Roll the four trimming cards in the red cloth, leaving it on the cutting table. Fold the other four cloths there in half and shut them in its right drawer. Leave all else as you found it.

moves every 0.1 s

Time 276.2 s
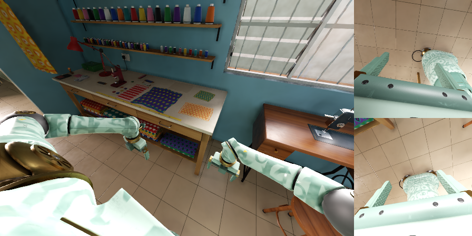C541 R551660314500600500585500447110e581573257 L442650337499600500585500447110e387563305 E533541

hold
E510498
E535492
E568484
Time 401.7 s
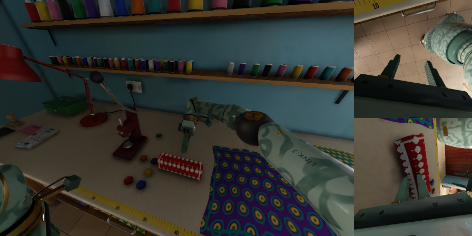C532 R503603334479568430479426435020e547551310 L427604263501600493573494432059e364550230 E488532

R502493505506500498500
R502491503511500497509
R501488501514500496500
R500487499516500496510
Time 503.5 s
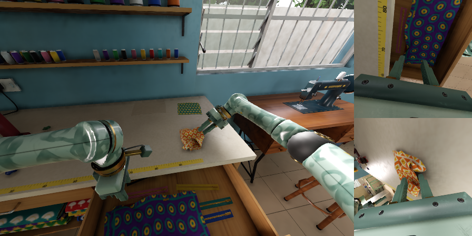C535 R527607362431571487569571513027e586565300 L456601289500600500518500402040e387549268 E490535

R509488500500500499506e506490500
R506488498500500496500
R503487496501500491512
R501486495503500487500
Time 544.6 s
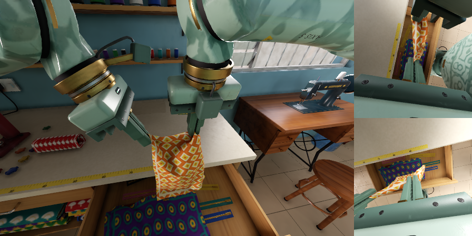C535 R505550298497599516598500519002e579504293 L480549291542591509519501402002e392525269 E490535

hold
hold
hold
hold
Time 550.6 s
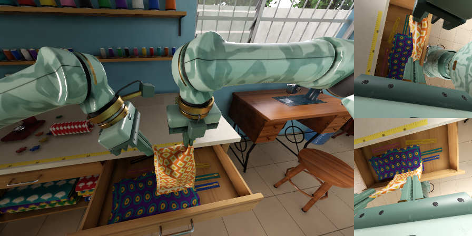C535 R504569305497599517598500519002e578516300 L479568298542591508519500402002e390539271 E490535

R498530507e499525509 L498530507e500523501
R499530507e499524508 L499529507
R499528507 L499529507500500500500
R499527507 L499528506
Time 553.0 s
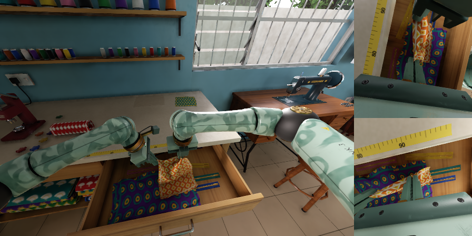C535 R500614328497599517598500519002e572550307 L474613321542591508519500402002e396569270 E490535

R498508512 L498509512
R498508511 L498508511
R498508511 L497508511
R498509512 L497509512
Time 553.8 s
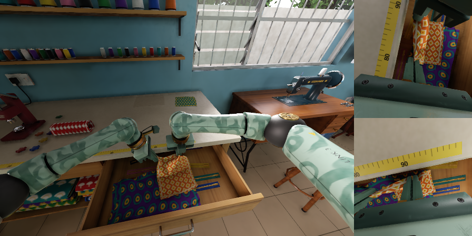C535 R498620337497599517598500519002e568555307 L473620329542591508519500402002e400572272 E490535

hold
hold
L500499500
hold
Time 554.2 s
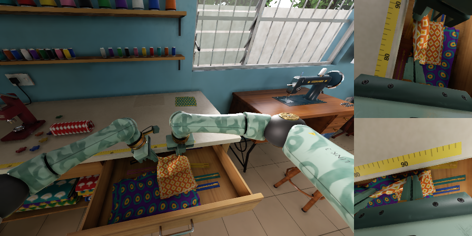C535 R498620337497599517598500519002e568555307 L472620329542591508519500402002e400572272 E490535

hold
hold
hold
hold
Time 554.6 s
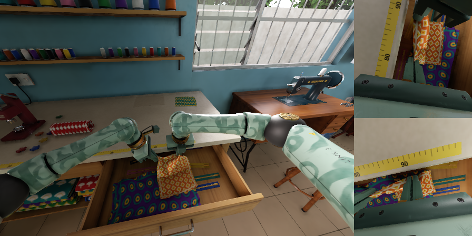C535 R498620337497599517598500519002e568555307 L473620330542591508519500402002e400572272 E490535

R501502495 L501502494
R501504490500501500500 L501504489
R501505489 L501504487
R501505489e504506498 L502504487
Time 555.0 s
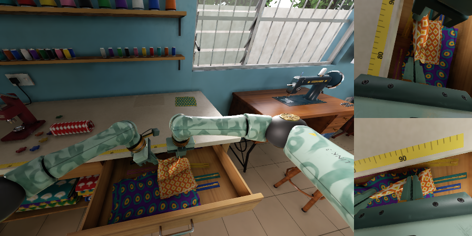C535 R498621334497598517598500518002e569556307 L473621327541591508519500402002e399573270 E490535

R502505489 L502505488
R502504489 L502505488
R501505489 L502505488
R501506489 L502505488
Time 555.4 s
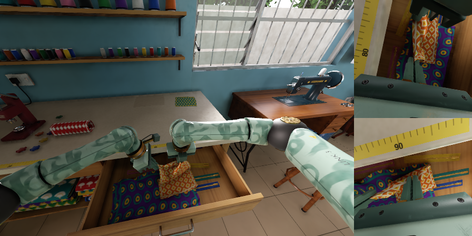C535 R499624329497598517598500518002e571558306 L474624321541591508519500402002e397575268 E490535

R502506490 L502506488
R502506490 L502506488
R502506490 L502506489
R502507490 L502507489
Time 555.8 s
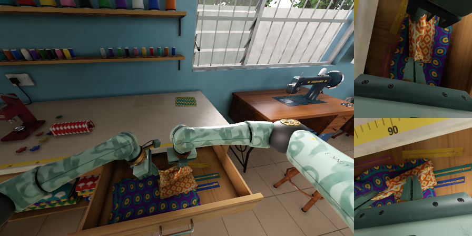C535 R499627325497599517598500518002e572560306 L475627316541591508519500402002e395577266 E490535

R502507490 L502507489
R501507490 L502506489
R502507491 L502507489
R502507491 L502507489
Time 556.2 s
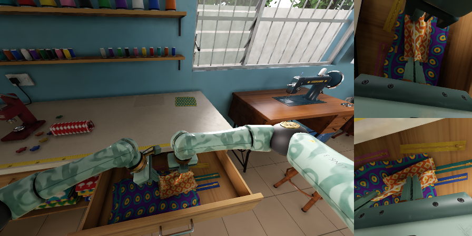C535 R500630321497599517598500518002e573562305 L476630312541591508519500402002e394579264 E490535

R502507491 L502507490
R501507492 L502507490
R501507493 L501507491
R501507493 L501507492
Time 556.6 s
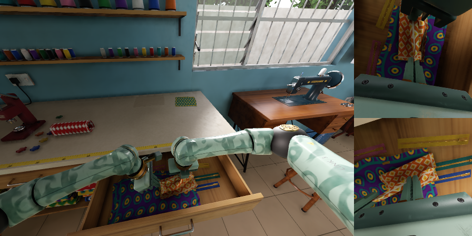C535 R501634318497599517598500518002e573564305 L476633308541591508519500402002e394581262 E490535

R502507494 L501507493
R502508495 L502508493
R501508494 L502508492
R501508494 L501508492
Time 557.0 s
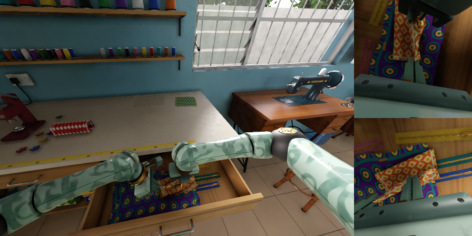C535 R501637315497599517598500518002e574566304 L477637305542591508519500402002e394584261 E490535

R501508494 L501507492
R502507494 L501507493
R502507494 L501508493
R501507494 L501507493
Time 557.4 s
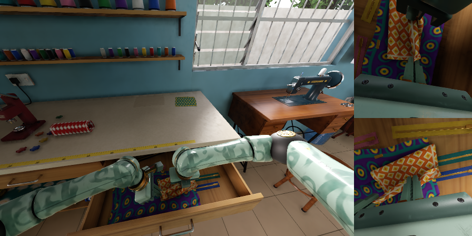C535 R502641313497599517598500518002e574568303 L478641302542591508519500402002e393586259 E490535

R501505496 L501504495
L500501498
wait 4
L499500500
R500499500
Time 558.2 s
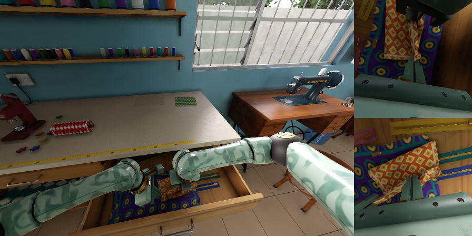C535 R502642312497599517598500518002e574569303 L478642301542591508519500402002e393586258 E490535

hold
hold
hold
R500490504 L499490505
R499479508 L498480511
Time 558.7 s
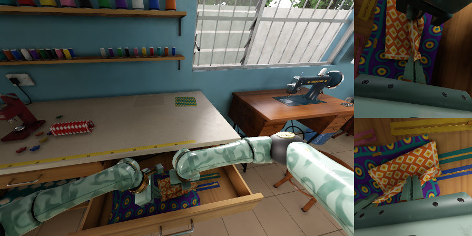C535 R502640312497599517598500518002e574568303 L478640302542591508519500402002e393586259 E490535

R498475510 L498476513
R498476510501500499500 L498476513
R498477511 L498477513
R498477512 L498478514
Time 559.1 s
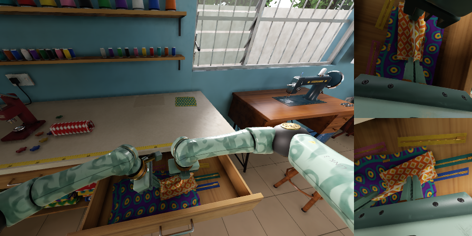C535 R501630317497598518598499518002e574561305 L477630308541591508519500402002e393580263 E490535

R498479515 L498480517
R497481517 L497482518
R496481518 L496482519
R496482518 L496483520
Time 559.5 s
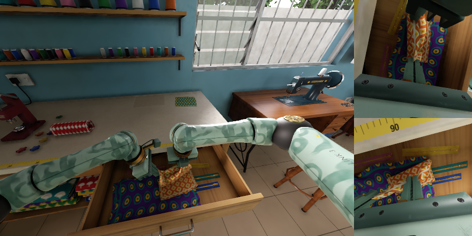C535 R500622324497598517598499518002e572556306 L475622316542591508519500402002e395575267 E490535

R497483518 L497484520
R497484518 L497485520
R497487518 L496488519
R497491517 L497491519
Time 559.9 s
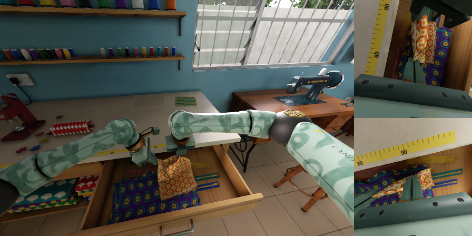C535 R498616331497598517598499518002e570553307 L474617323541591508519500402002e398570271 E490535

R497495516 L497494517
R497496515 L497496516
R498500512 L497500512
R499504507 L498504508
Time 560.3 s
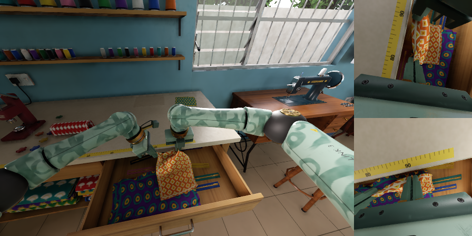C535 R497614339498598517598499518002e567553307 L472615331542591508519500402002e401569273 E490535

R499508503 L500508504
R500510501 L500510501
R500511500 L500511500
R500511499 L500512499
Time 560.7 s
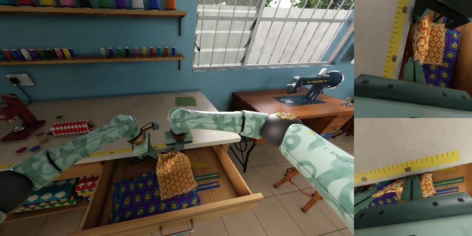C535 R497618340498598518598499518002e566555307 L472618333542591508519500402002e402571273 E490535

R500512498 L500513498
R501511499 L500511499
R500506499 L500506499
L500502499
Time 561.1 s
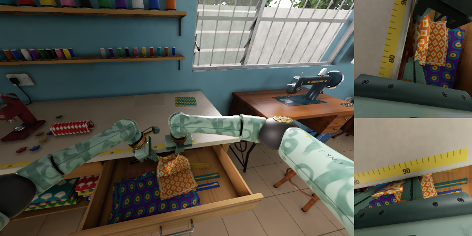C535 R497623340497598518598499518002e566558307 L472624332542591508519500402002e403574272 E490535

hold
hold
R501489501 L500489501
R501479501500500501500 L500478502
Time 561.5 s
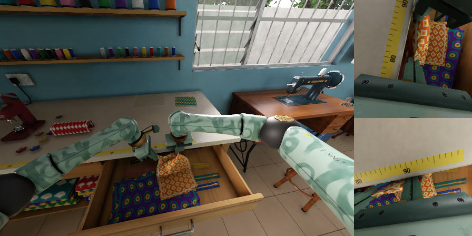C535 R497620340497598518598499518002e566557307 L472621333542591508519500402002e402573273 E490535

R500475501 L500474501
R500476501 L500475502
R499476502 L499476502
R499476501499500500500 L500475502
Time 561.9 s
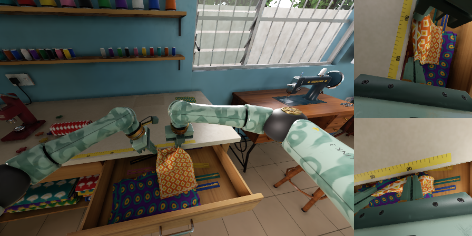C535 R497609341497598517598500518002e567551308 L472610334541591508519500402002e402567274 E490535

R500476501 L500475502
R500478501 L500477501
R500478500 L500477501
R500478500 L500477501
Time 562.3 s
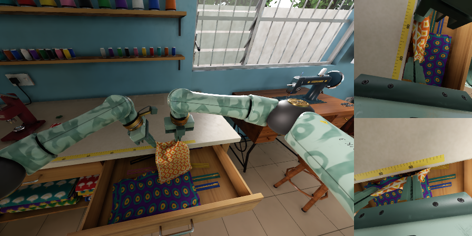C535 R496601341496599517598500518002e567545308 L472601335541591508519500402002e402561276 E490535

R500479500 L500478500
R500479500 L500478500
R500478500 L500478501
R500480499 L500479501
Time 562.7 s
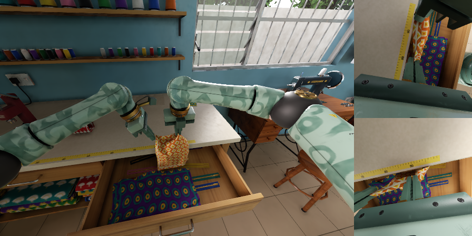C535 R496592342496599517598500518002e567540308 L472592335541591508519500402002e402556277 E490535

R500488499 L500487500
R500496500
hold
hold
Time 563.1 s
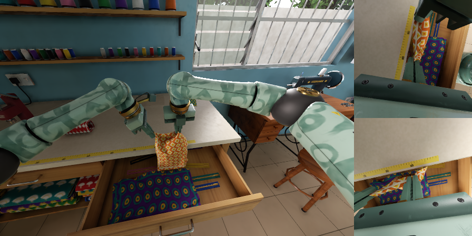C535 R496589342497599517598500518002e566538307 L472589335542591508519500402002e402554278 E490535

hold
hold
hold
hold
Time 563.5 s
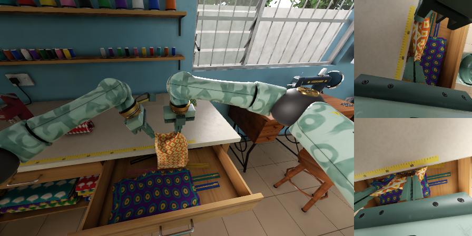C535 R496589342497599517598500518002e566538308 L471589335542591508519500402002e402554278 E490535

hold
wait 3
R500499499
hold
hold
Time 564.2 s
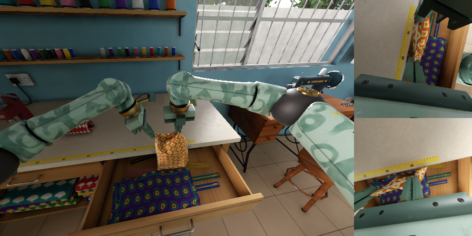C535 R496589342497599517598500518002e566538308 L471589335542591508519500402002e402554278 E490535

hold
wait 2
R501505496 L501505497
R501511493500499500500 L501511495
R501514492 L501514494
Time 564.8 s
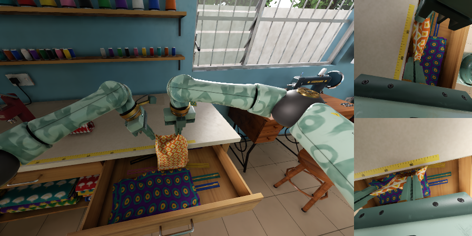C535 R497590341497598517598500519002e567539308 L472590335541591508519500402002e401556277 E490535

R501513491 L501513493
R502510489 L502511489
R503508486 L503508486
R504506483 L503505483
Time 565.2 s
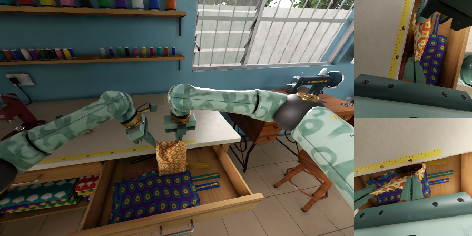C535 R498596336496598517598500519002e570541307 L473596330542591508519500402002e399559275 E490535

R503504482 L503503482
R503503480 L503503480
R504503480500500499500 L504503480
R504502480 L504503480
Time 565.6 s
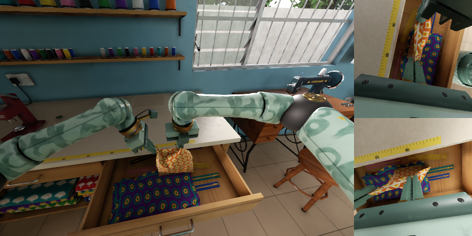C535 R499598328497598517598500519002e573541307 L474598322542591508519500402002e396560273 E490535

R504501480 L504502480
R504501480 L503501479
R504501480 L504500479
R504501479 L504500480
